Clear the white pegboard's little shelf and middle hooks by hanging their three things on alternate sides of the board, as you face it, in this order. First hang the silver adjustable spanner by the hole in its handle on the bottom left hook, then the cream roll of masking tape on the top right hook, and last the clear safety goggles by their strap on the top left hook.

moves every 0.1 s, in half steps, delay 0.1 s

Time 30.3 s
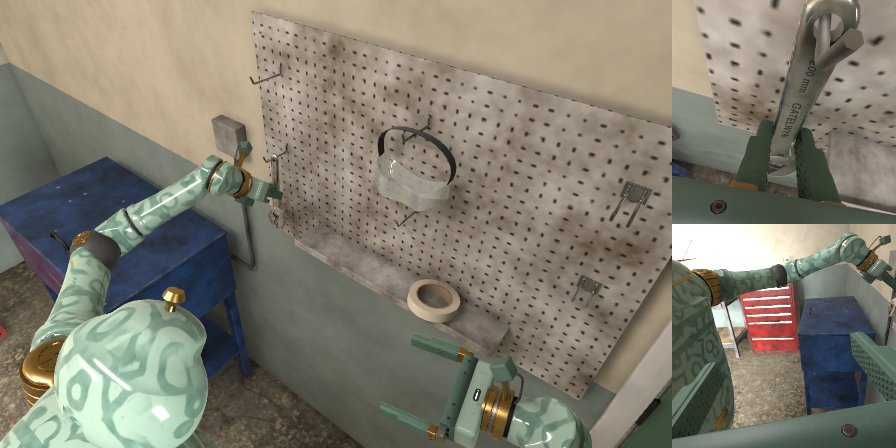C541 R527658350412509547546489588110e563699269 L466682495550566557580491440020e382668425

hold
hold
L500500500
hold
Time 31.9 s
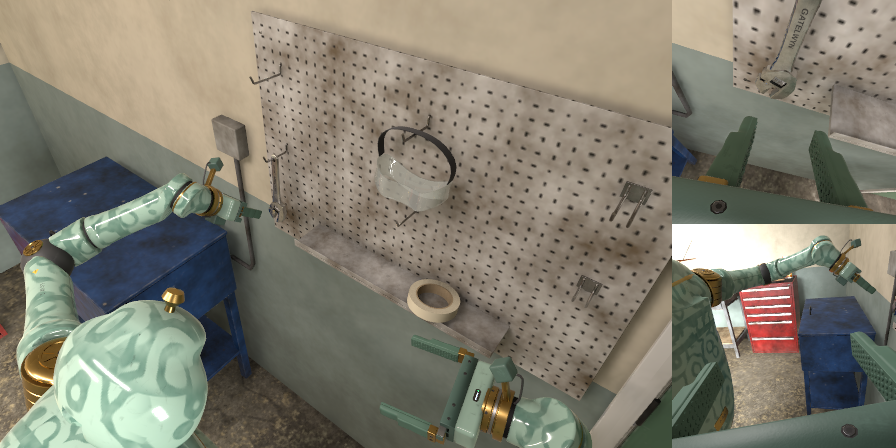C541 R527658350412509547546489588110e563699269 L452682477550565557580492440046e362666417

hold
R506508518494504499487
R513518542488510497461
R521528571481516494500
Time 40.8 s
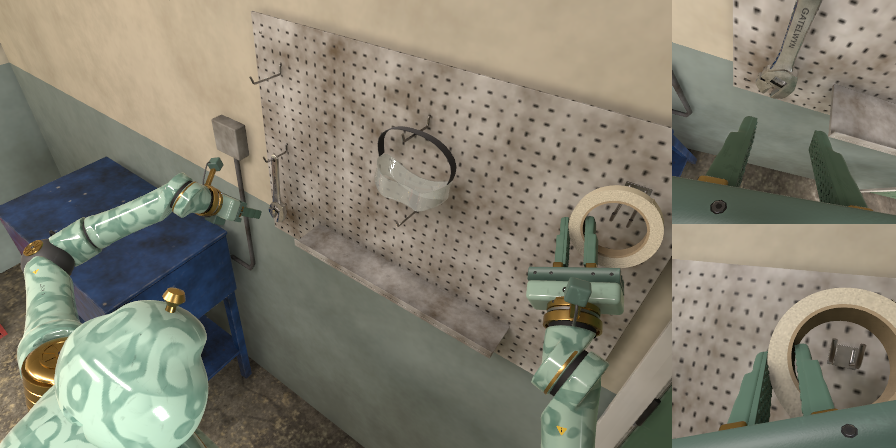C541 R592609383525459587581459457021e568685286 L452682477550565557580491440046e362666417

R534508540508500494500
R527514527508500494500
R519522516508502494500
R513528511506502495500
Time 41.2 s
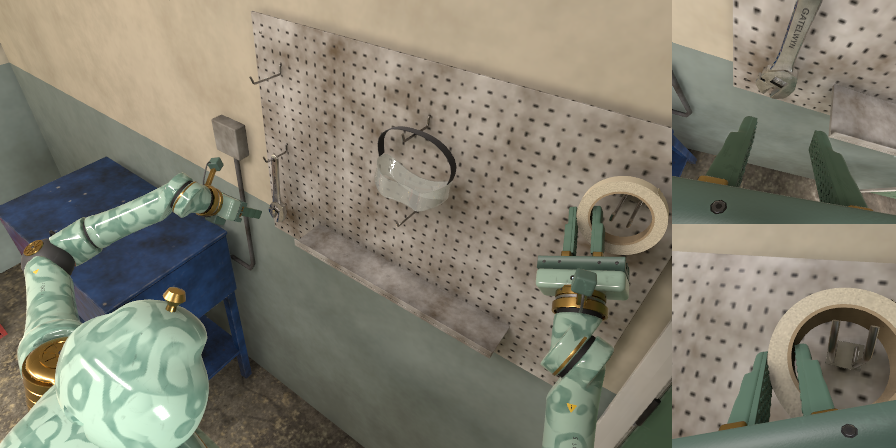C541 R598613390524452585579459455021e567685290 L452682477550565557580491440046e362666417

R509528509506500495500
R507528507505500496500
R508526504505500496500
R504516502
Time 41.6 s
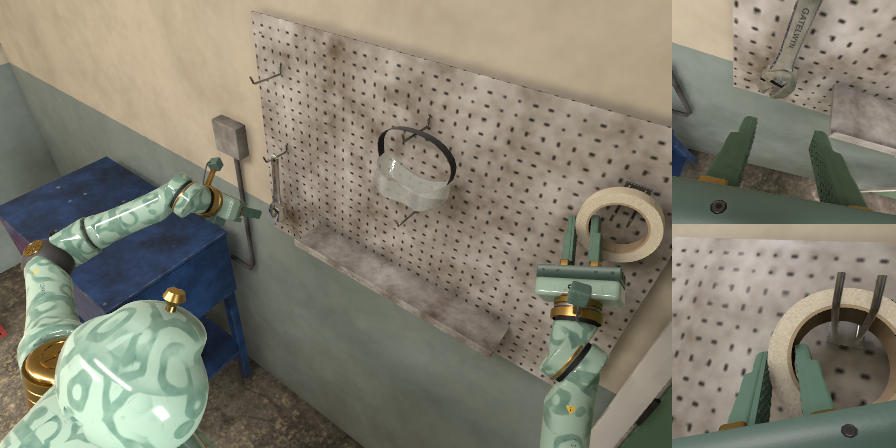C541 R600619392523449583578459453021e567687289 L452682477550565557580491440046e362666417

hold
hold
R500502500498500501521
hold
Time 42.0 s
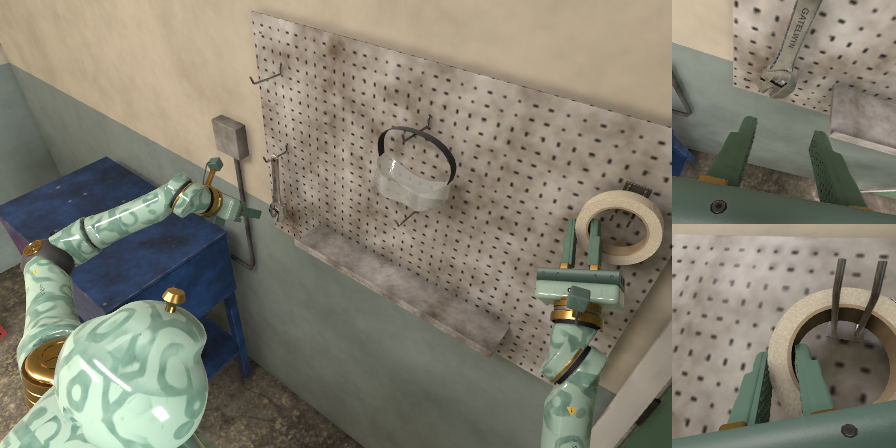C541 R600619392522448582578458453038e567687289 L452682477550565557580491440046e362666417

hold
hold
hold
hold
R498500497
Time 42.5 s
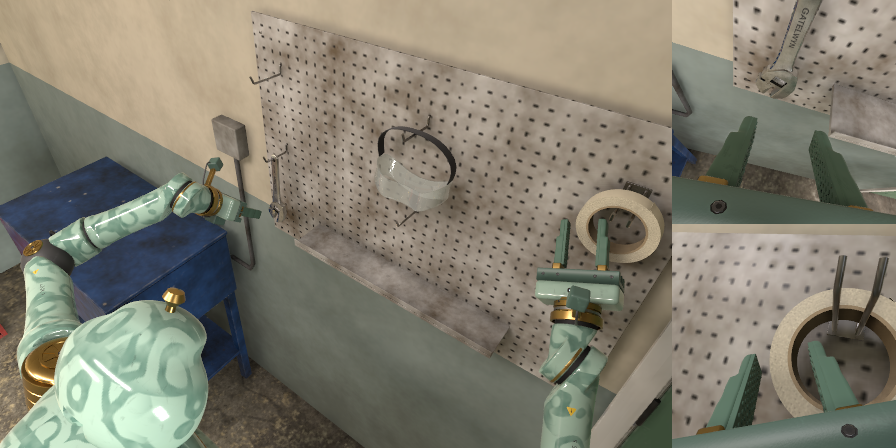C541 R600619392522448583578458453042e567687289 L452682477550565557580491440046e362666417

R488502484
R481504470
R471508457
R464510447
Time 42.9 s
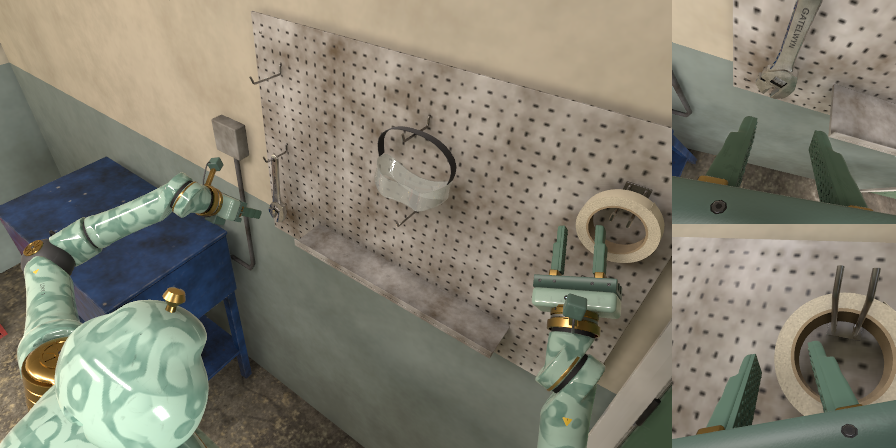C541 R597621386523448583578458453042e565693286 L452682477550565557580491440046e362666417

R458512439
R455512434
R462510444
R472506458
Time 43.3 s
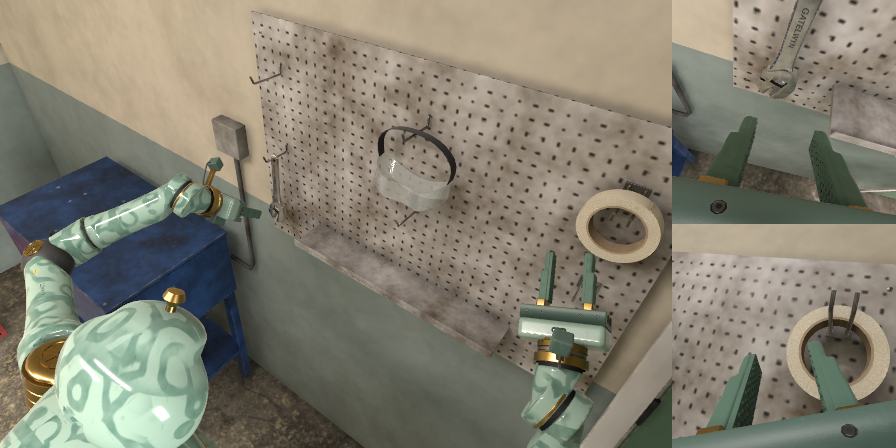C541 R589623374523448583578459453042e561702279 L452682477550565557580491440046e362666417

R485504479
hold
hold
R500498500
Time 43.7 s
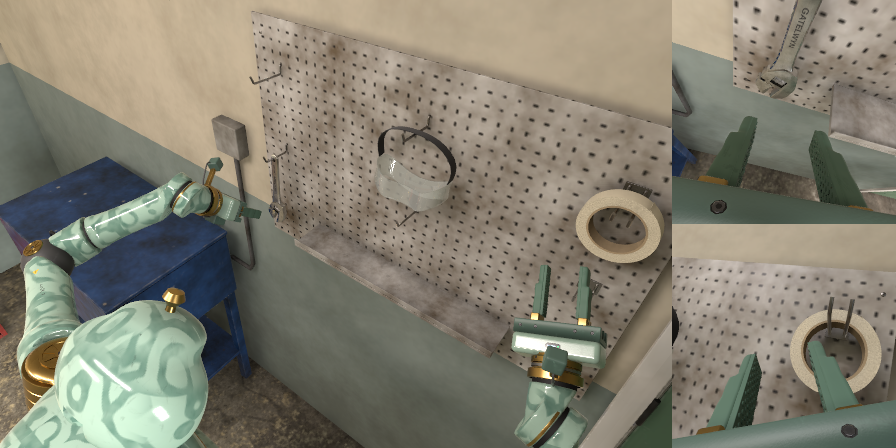C541 R587624371523448582578459453042e560704277 L452682477550565557580491440046e362666417

L502496499500500500497
L516484496504504502500
L534468493508510504496
L557448486514516505500
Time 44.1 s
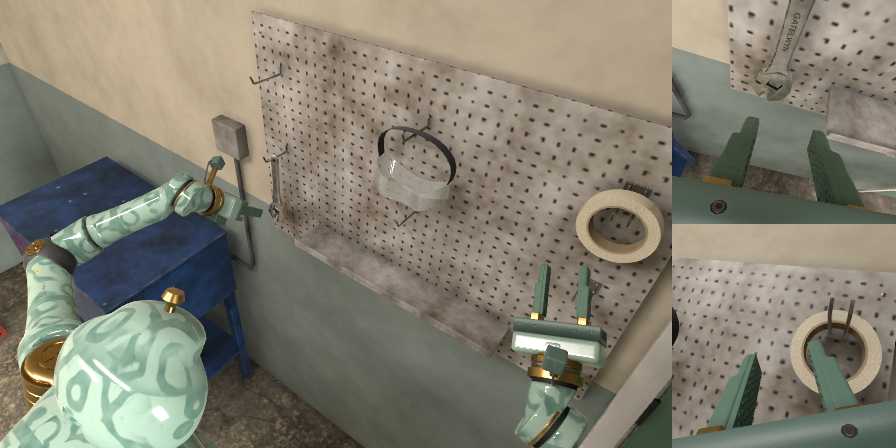C541 R587624371523448582578459453042e560704277 L456679476551565557578494438039e365666418

L573432482516520506496
L584422479519522506500
L586418480520522508496
L586418475523522511500
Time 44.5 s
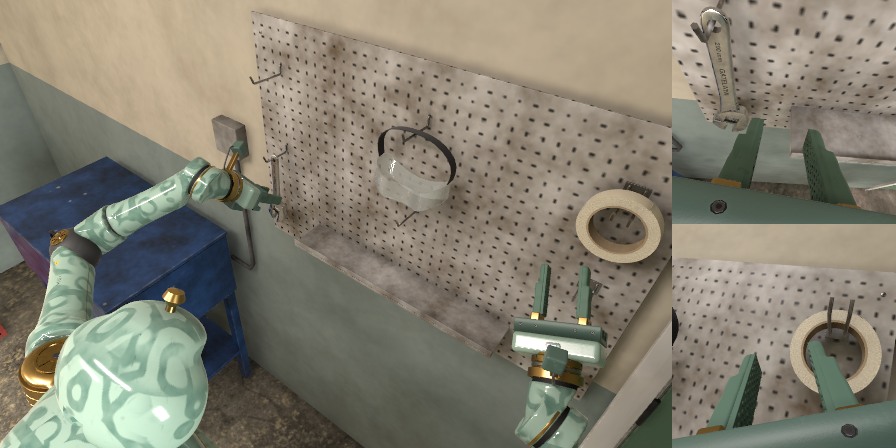C541 R587624371523448582578459453042e560704277 L470666473556560557569505428031e374664423

L583418472524522510500
L584416469527522510500
L580418467527522510500
L578418464528522512500
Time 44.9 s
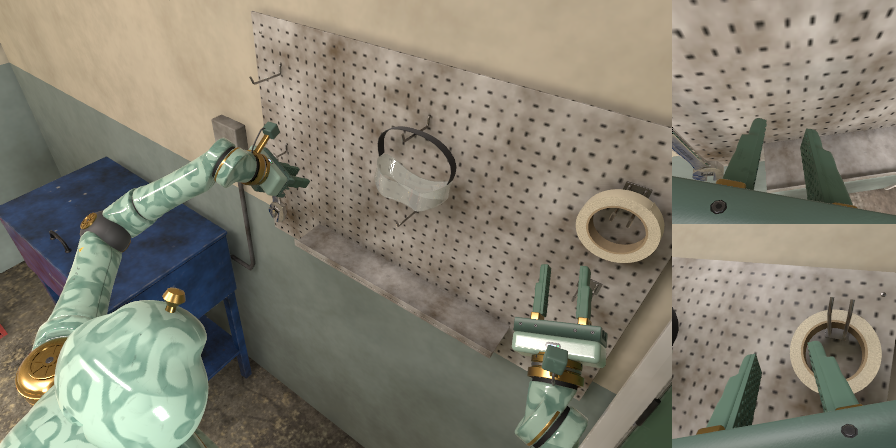C541 R587624371523448582578459453042e560704277 L489647467561554558554526420031e394654427

L577416459529522513500
L571420459532520514500
L566422455535518514500
L561426454535516514500
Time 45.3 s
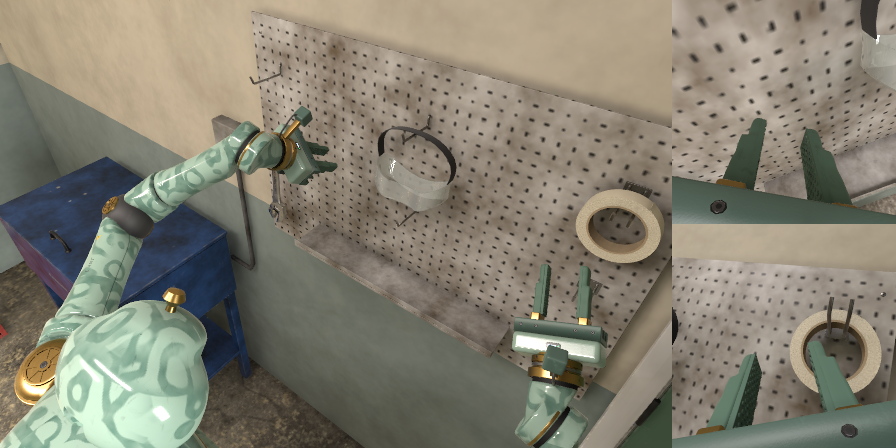C541 R587624371523448582578459453042e560704277 L505631458564547560538549421031e408643425

L557428452533514515500
L551434451533514515500e542442472
L549436448535512514500e533434467
L543438450535512514500
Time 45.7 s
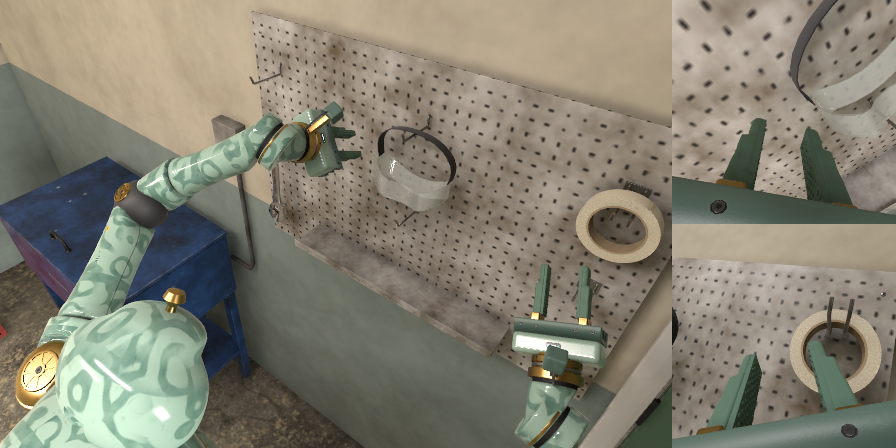C541 R587624371523448582578459453042e560704277 L516617448565539565524570433031e417630419

L541442451535510514500
L537452459531510512500e529460469
Re506494491 L535462470524508510500e522462469
L525478487515504507500
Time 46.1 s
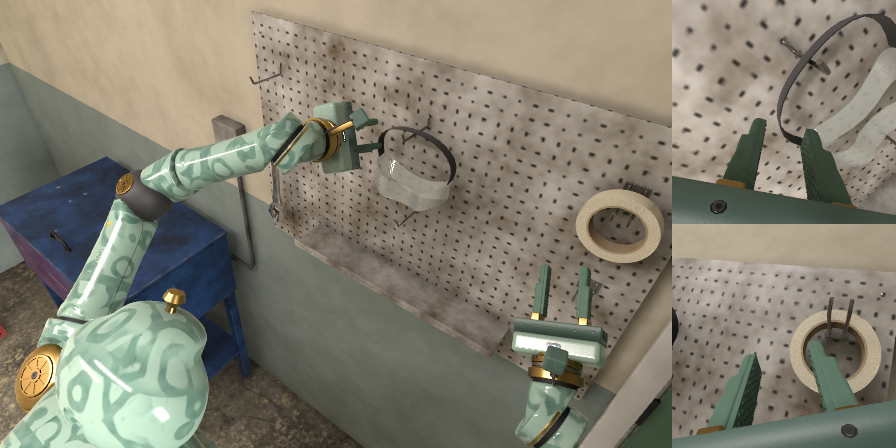C541 R587624371523448582578459453042e560704277 L523607440566531568514584448031e422623414

L516492501507502503500
L507500507
hold
hold
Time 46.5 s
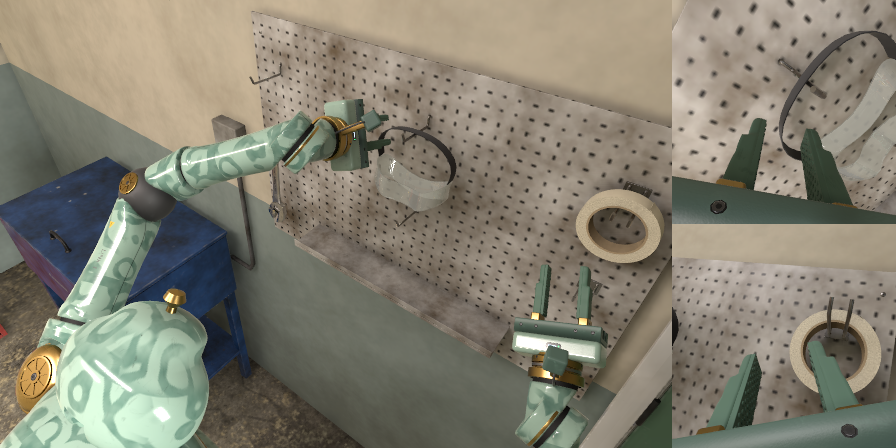C541 R587624371523448582578459453042e561703276 L527606440567530568511587451031e425620411

hold
L506502505
L514504517
L521506522
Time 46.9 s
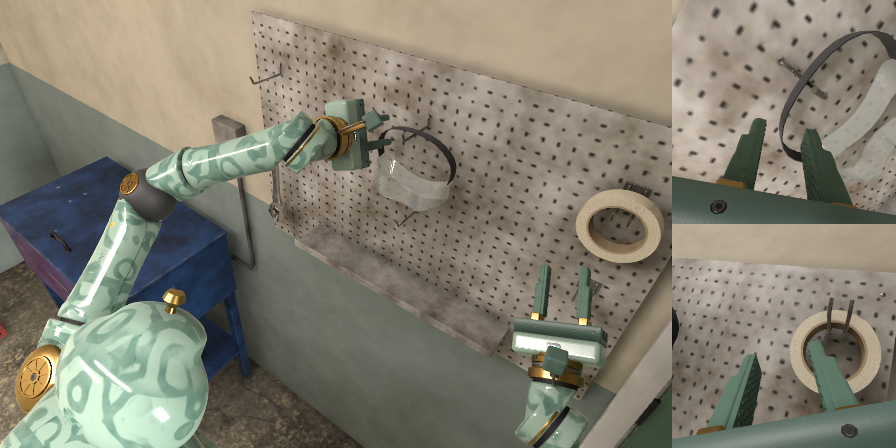C541 R587624371523448582578459453042e561703276 L528606442567530568511587451031e427621411

L522508521
L522508521
L521508519
L520506518
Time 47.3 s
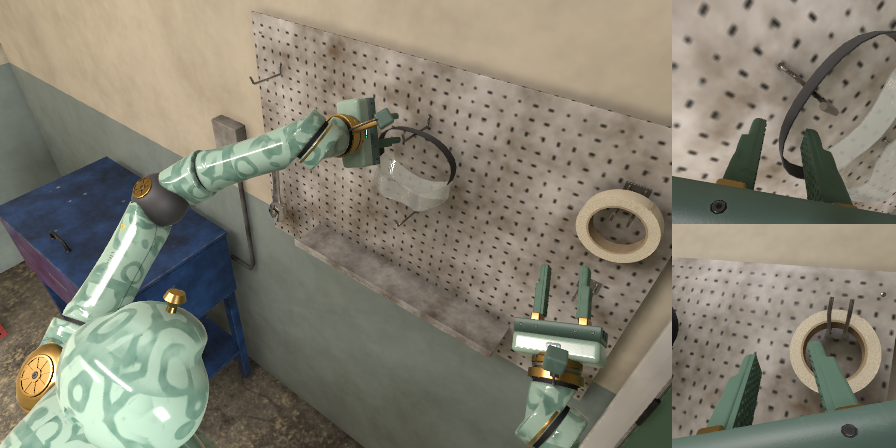C541 R587624371523448582578459453042e561703276 L533608446567530568511587451031e431623410

L516506516
L510504507
hold
L499498498
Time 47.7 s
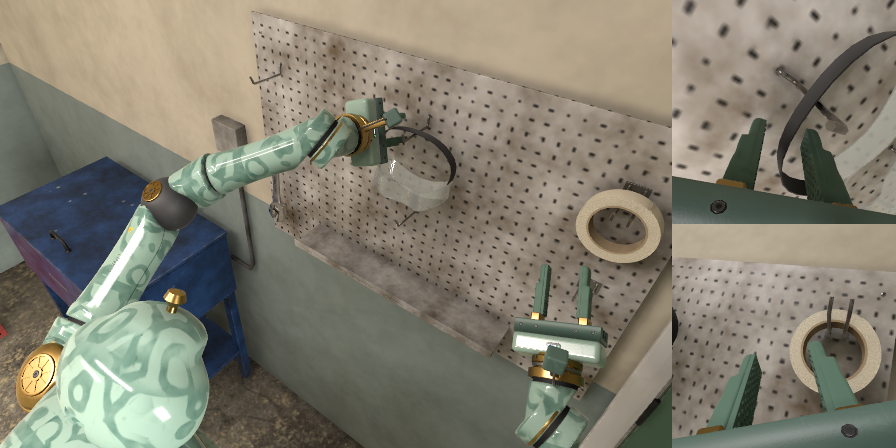C541 R587624371523448582578459453042e561703276 L536609448567530568511587451031e434624410

L497498500500500500469
hold
hold
hold
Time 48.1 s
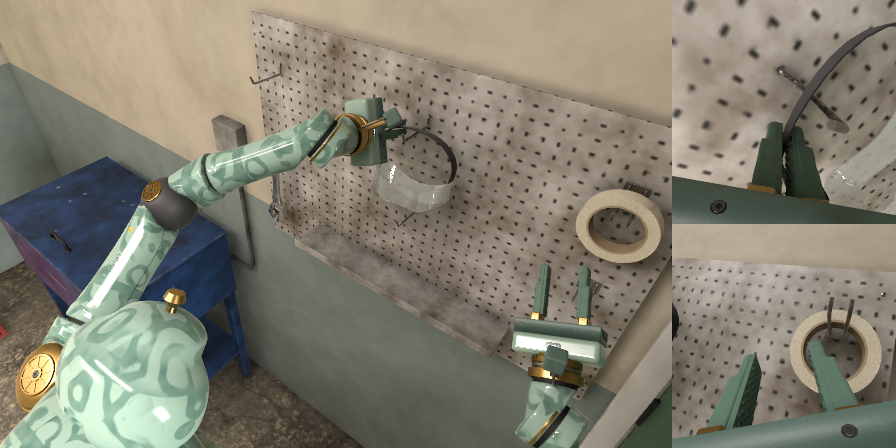C541 R587624371523448582578459453042e561703276 L535609448567530568511587451005e434624410

hold
hold
L498478497
L494460492
L487456482
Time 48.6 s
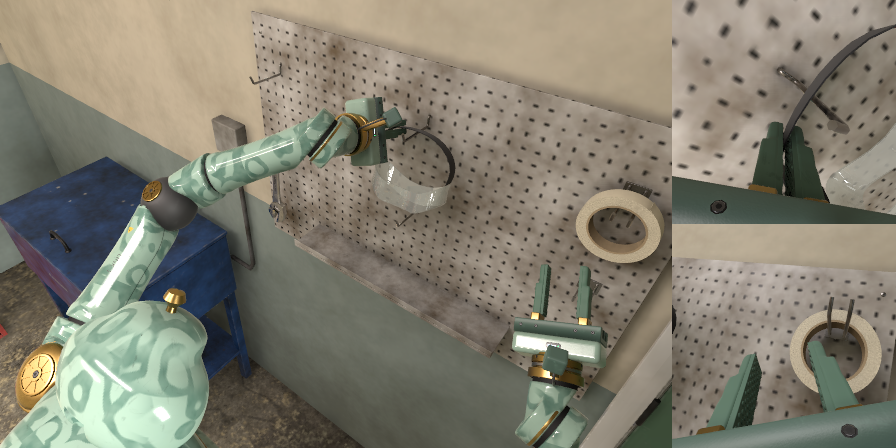C541 R587624371523448583578459453042e561703276 L535607448567530568511587451004e434622408

L479462474
L464478457
L451490446
L446498453497502500500
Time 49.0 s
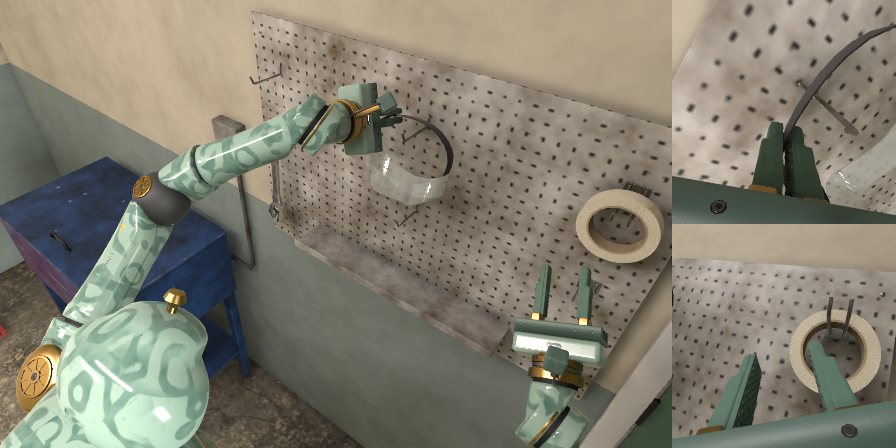C541 R587624371523448582578459453042e561703276 L530601441567530568511587452004e428618408

L447500471496504501500
L448502503494508502500
L447506533492512503500
L436506558491512501500
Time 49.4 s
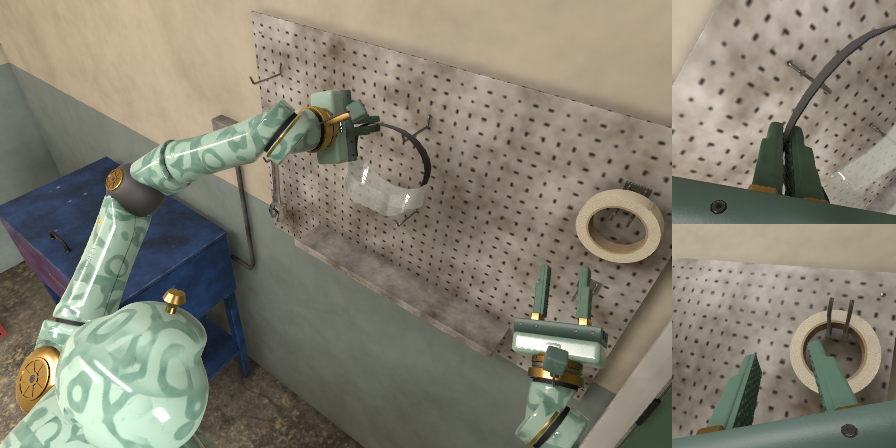C541 R587624371523448582578459453042e561703276 L519601438569532565508585449004e417619413

L425504571493510500500
L414502576
L412500573499502498500
L408500571502498496500
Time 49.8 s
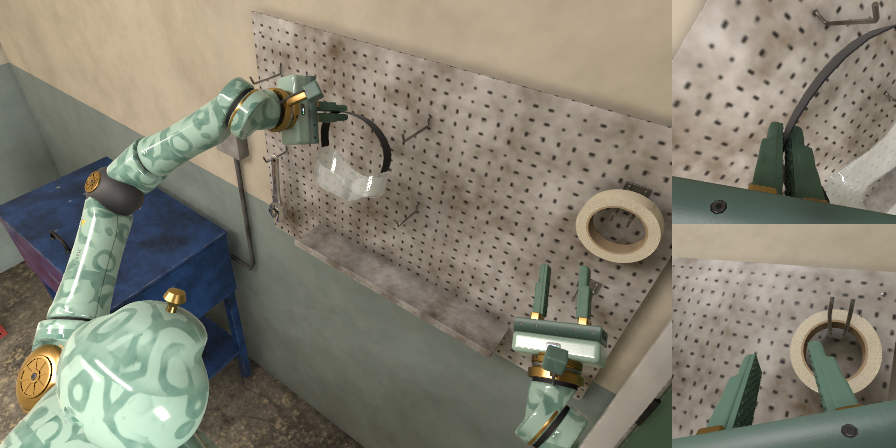C541 R587624371523448583578459453042e561703276 L503602452573534559505583445004e403625419

L404500569504496495500
L401496568506492495500
L400496567506492495500
L401496564508490494500
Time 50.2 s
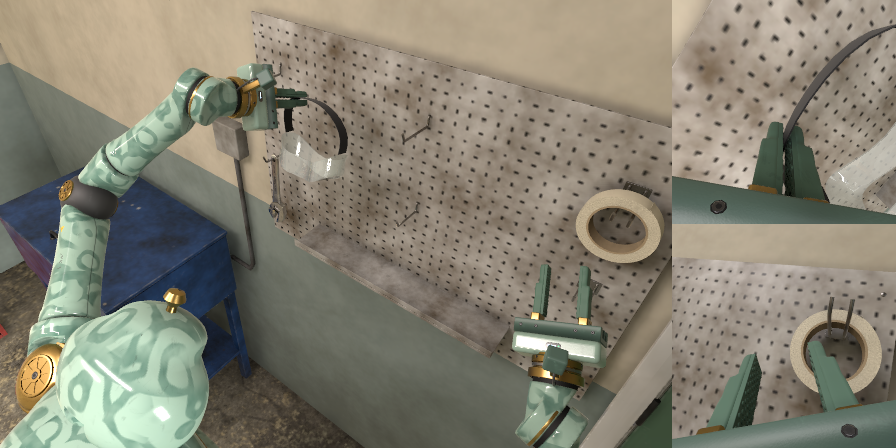C541 R587624371523448583578459453042e561703276 L484602467572530563509585448004e388632420

L401496561510488493500
L398494564511488495500
L400492562511488495500
L408494557508488494500
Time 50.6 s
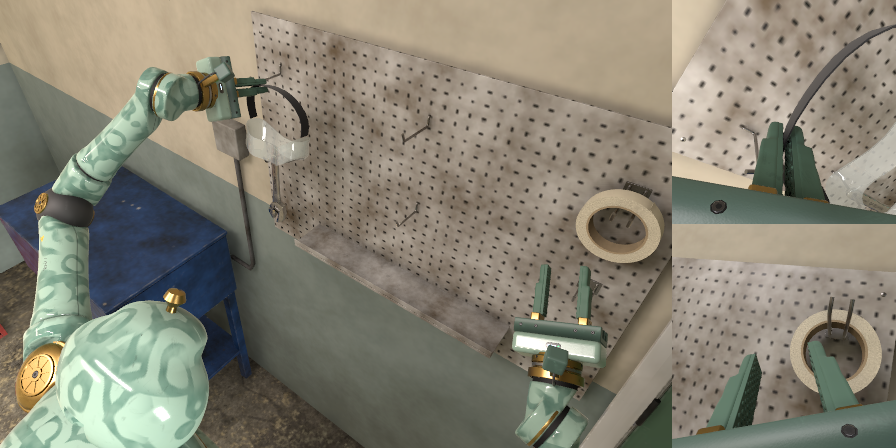C541 R587624371523448583578459453042e561703276 L463601480568522570517588456004e376638420

L420496550506490495500
L442496539505494496500
L467498526503496498500
L488500514502498499500
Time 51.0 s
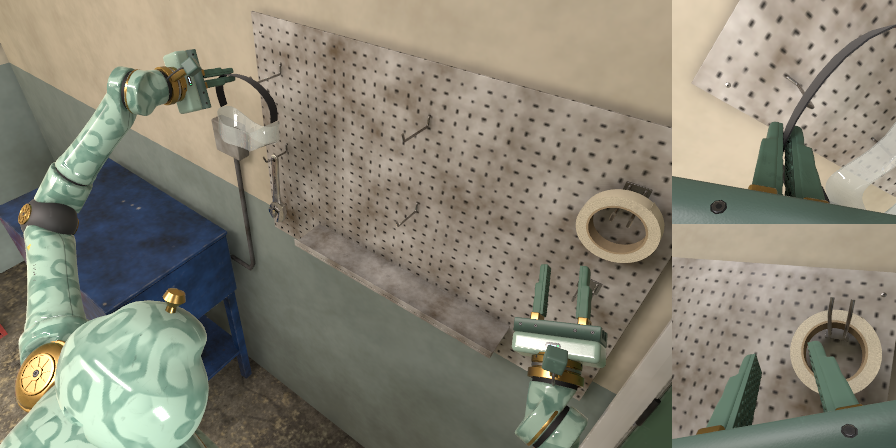C541 R587624371523448583578459453042e561703276 L448600490565517574522589461004e371641419

hold
hold
L499498498
L500498500
L510498507
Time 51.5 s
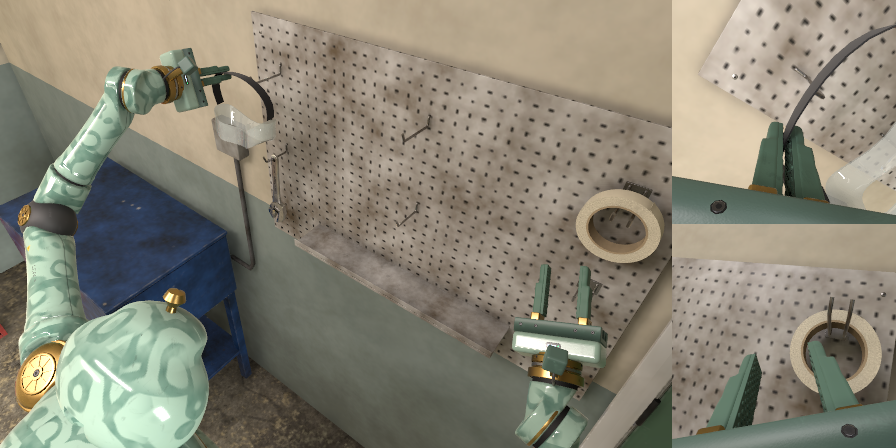C541 R587624371523448582578459453042e561703276 L447600491564516575522589461004e371642419

L520500518
L529502526
L531500529
L533498535
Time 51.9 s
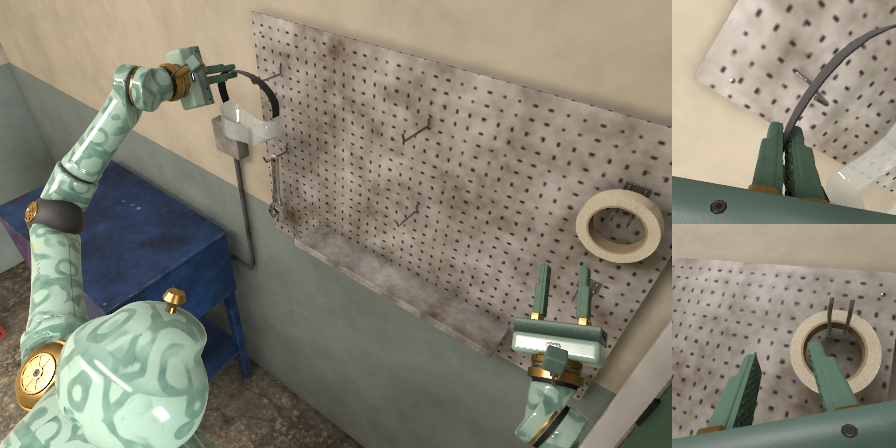C541 R587624371523448582578459453042e561703276 L452601496564517575522589461004e377640421

L534500540
L530506535501500502500
L523512528502500503500
L512518516505498504500
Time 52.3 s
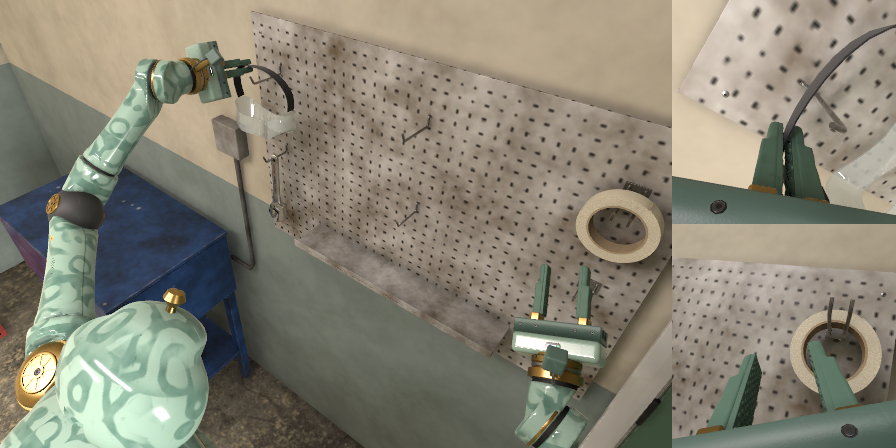C541 R587624371523448582578459453042e561703276 L459601504564517575521590461004e386639422

L504524509506498505500
L501526504505498506500
L501522502505500506500
L502514499
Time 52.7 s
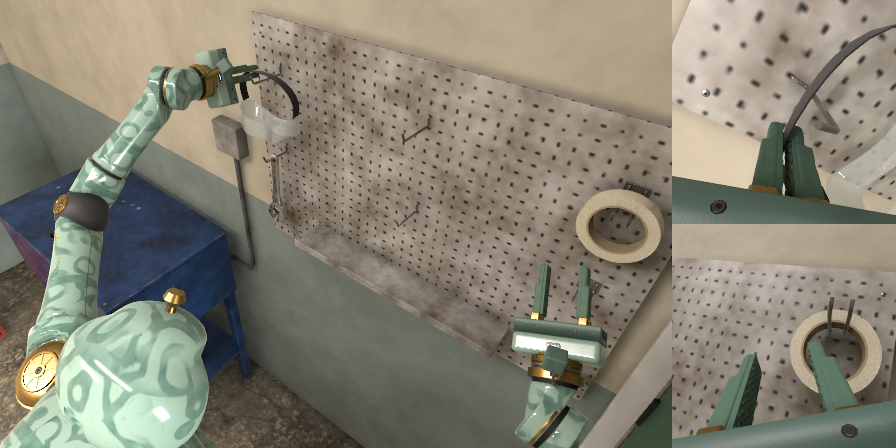C541 R587624371523448582578459453042e561703276 L460606506563517576518592465004e385641423

hold
L499498498
hold
L499498498500500500526
hold
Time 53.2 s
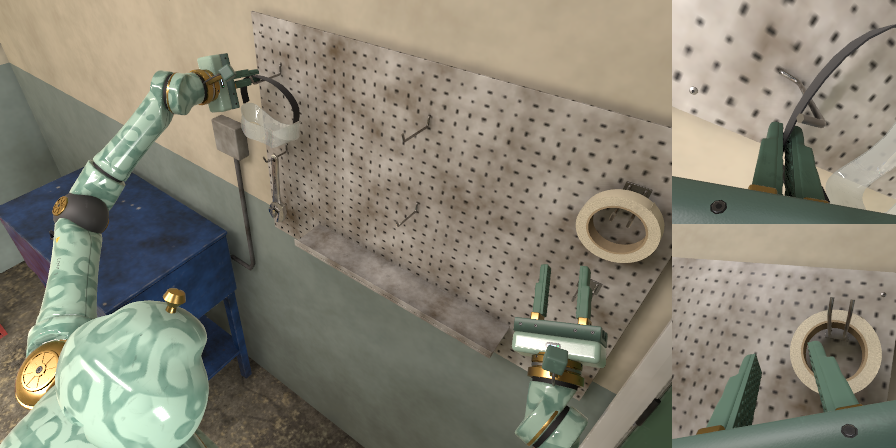C541 R587624371523448582578459453042e561703276 L460608506563517576517592466004e385642423

hold
hold
hold
hold
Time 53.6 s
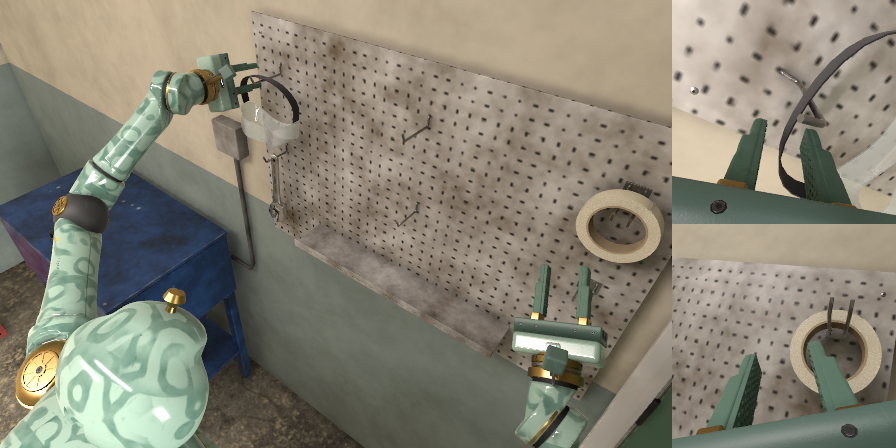C541 R587624371523448582578459453042e561703276 L460608506563517576517592466030e385642423

L498498497
L489496488
L480494475
L468494462
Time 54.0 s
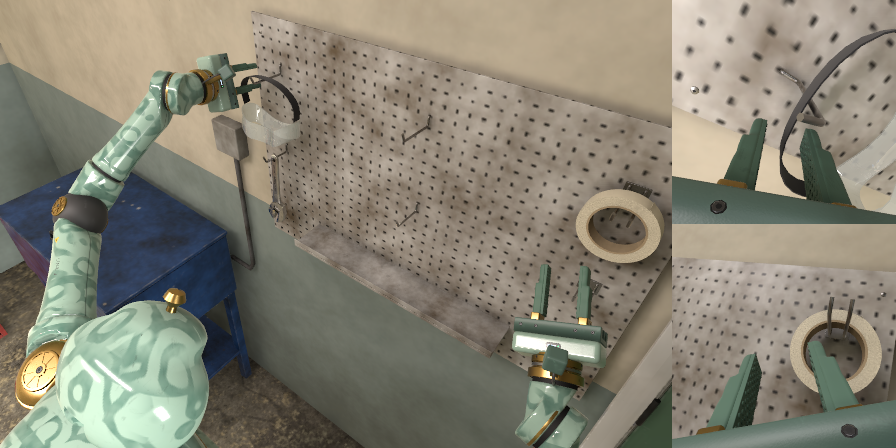C541 R587624371523448582578459453042e561703276 L459607504563517576517592466030e382642422

L462492454
L455490444
L449488436
L447488433
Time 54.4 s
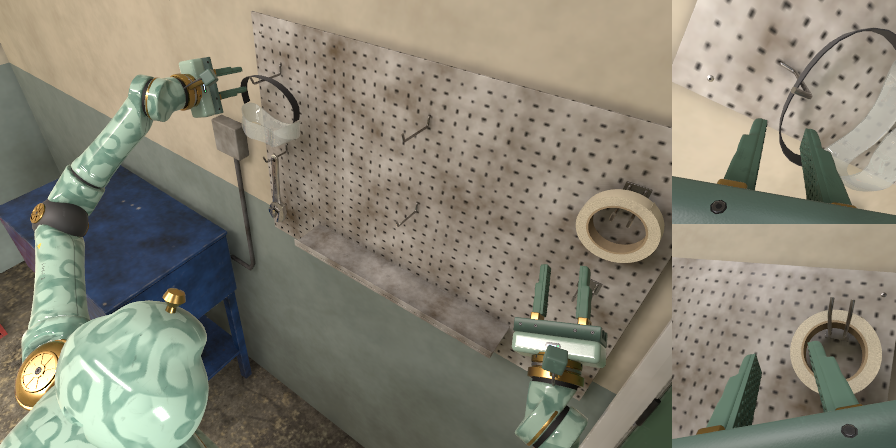C541 R587624371523448582578459453042e561703276 L451606494562516576517593466030e370644419

L448488434
L457490447
L470494465
L484496482
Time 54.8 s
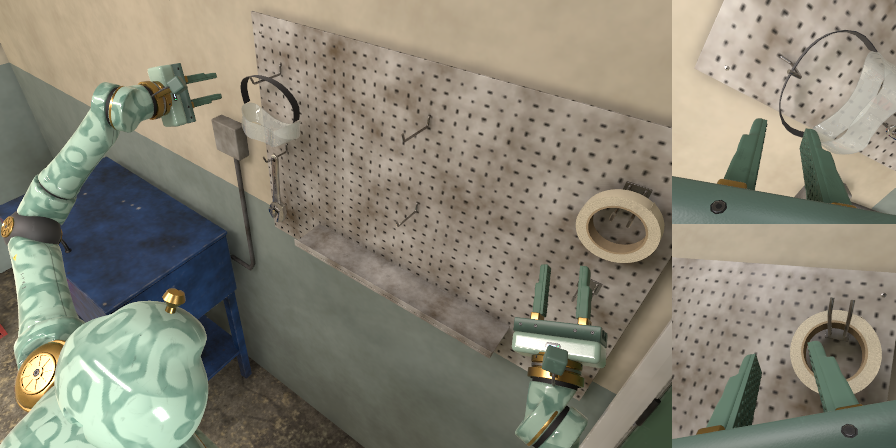C541 R587624371523448582578459453042e561703276 L441604483562516576517593466030e363646416

hold
hold
hold
hold
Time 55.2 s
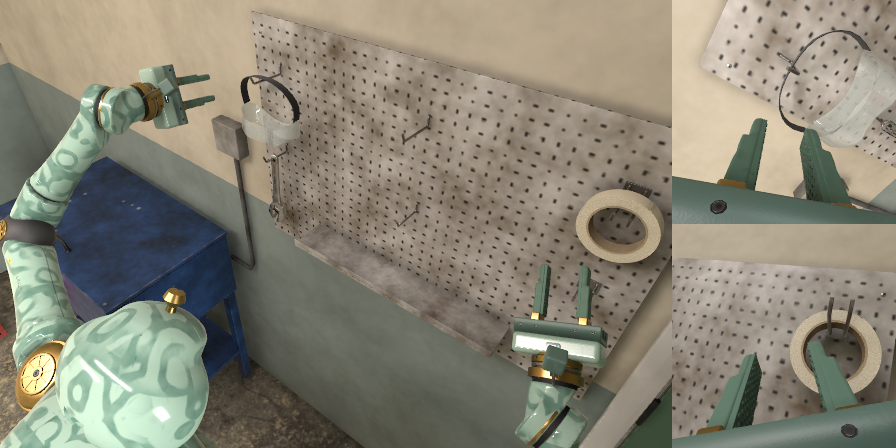C541 R587624371523448582578459453042e561703276 L440604481563517576517593466030e361646415

hold
hold
hold
hold
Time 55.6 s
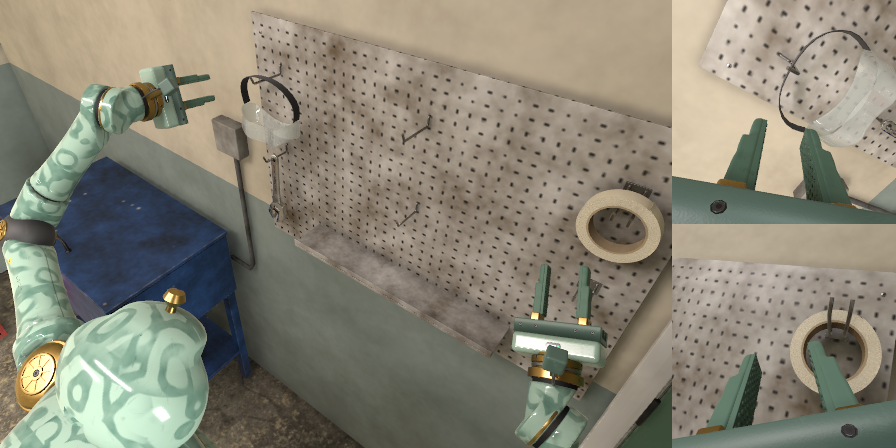C541 R587624371523448582578459453042e561703276 L440604481563517576517593466030e361646415

hold
hold
hold
hold
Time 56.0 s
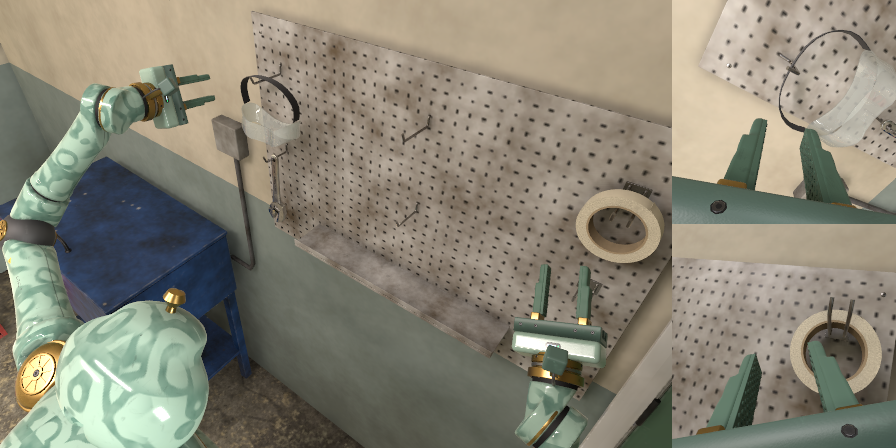C541 R587624371523448582578459453042e561703276 L440604481563517576517593466030e361646415

done
